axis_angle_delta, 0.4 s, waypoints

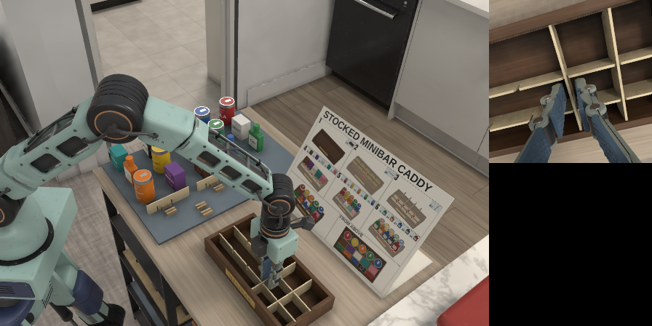R 596 8 931, 0 0 -100, 61 -79 0, 16. Base. Camera 541 -671 1909, -1 74 -67, 100 4 2

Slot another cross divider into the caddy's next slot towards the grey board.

position: -0.5 0.4 4.4; rotation: 0.90 -0.20 -0.39 0.1
base: 0.0 0.0 0.0
